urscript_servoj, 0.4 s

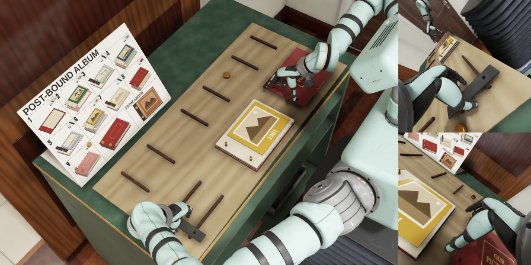R joints 75 73 -81 141 56 -77 126, 411 -143 79, 0 24 -97, 100 0 0, 57, tips 13 -8 104, 13 87 105, 6 36 62. L joints 46 89 -58 97 150 -70 -71, 411 369 27, 0 0 -100, 0 100 0, 27, tips 12 -12 105, 13 -67 105, 5 -36 62. Torso joints 223. Base. Camera -5 711 1226, 38 -42 -82, -80 -60 -6
servoj([1.3068, 1.2720, -1.4201, 2.4573, 0.9811, -1.3506, 2.1993]) # right
rq_move(75) # right
set_thumb([0.013, -0.008, 0.104]) # right
set_index([0.013, 0.087, 0.105]) # right
set_middle([0.006, 0.036, 0.062]) # right
servoj([0.7969, 1.5573, -1.0196, 1.6888, 2.6176, -1.2238, -1.2338]) # left
rq_move(169) # left
set_thumb([0.012, -0.012, 0.105]) # left
set_index([0.013, -0.067, 0.105]) # left
set_middle([0.005, -0.036, 0.062]) # left
set_torso([0.223])
set_base([0.000, 0.000, 0.0000])

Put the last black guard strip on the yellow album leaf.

servoj([1.3306, 1.2745, -1.4457, 2.4583, 0.9760, -1.3411, 2.2093]) # right
servoj([0.8102, 1.5552, -1.0438, 1.6831, 2.6226, -1.2160, -1.2477]) # left
rq_move(170) # left
set_middle([0.005, -0.037, 0.062]) # left
set_base([0.000, 0.000, -0.0001])
